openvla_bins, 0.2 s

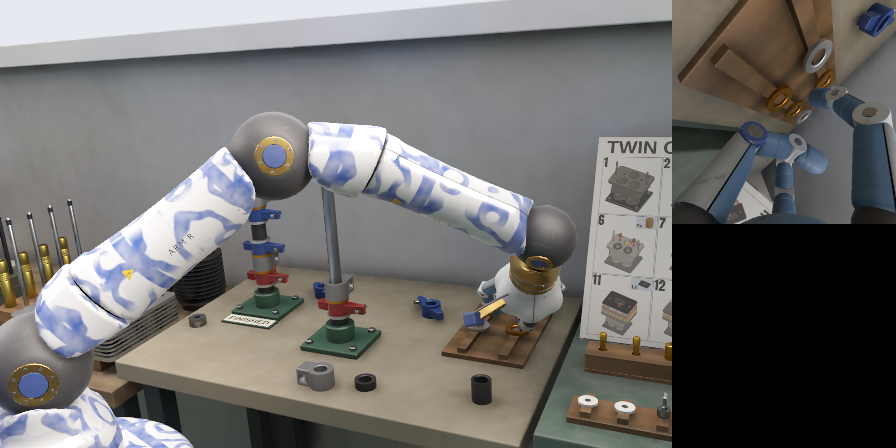R 271 139 1020, 12 49 86, 1 -87 49, 51, tips 0 29 102, 31 17 147, -31 18 147. Base. Camera 1268, -9 -96 -28

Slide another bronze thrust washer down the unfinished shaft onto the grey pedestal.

129 143 133 128 128 128 91 128 128 128 128 128 128 128 128 128 128 128 128
